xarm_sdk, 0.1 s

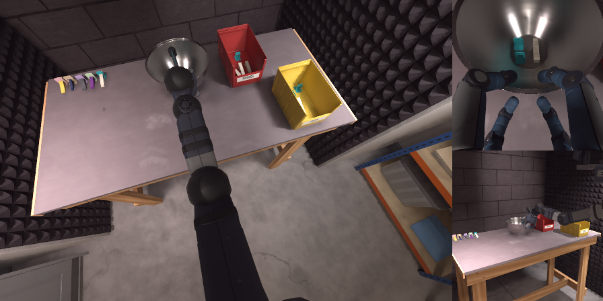R 747 7 112, 67 1 -74, -52 -71 -47, 47, tips 0 -32 147, 31 0 147, 0 32 146, -31 0 147. Base. Camera 254 -16 613, 35 -11 -93, -29 -96 0
arm.set_servo_cartesian([746.8, 6.7, 112.1, -147.3, -28.5, -52.9])
arm.set_gripper_position(268)
arm.move_thumb(0.0, -31.6, 146.6)
arm.move_index(30.6, 0.1, 147.0)
arm.move_middle(0.2, 31.7, 146.3)
arm.move_ring(-31.5, 0.2, 146.7)
base.move(0.0, 0.0, 0.0)

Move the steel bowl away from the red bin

arm.set_servo_cartesian([749.1, 7.1, 103.1, -147.1, -28.6, -53.0])
arm.set_gripper_position(223)
arm.move_thumb(0.0, -26.6, 146.6)
arm.move_index(24.6, 0.1, 146.1)
arm.move_middle(0.2, 27.7, 146.3)
arm.move_ring(-26.5, 0.2, 146.7)
base.move(0.0, -0.2, 0.0)
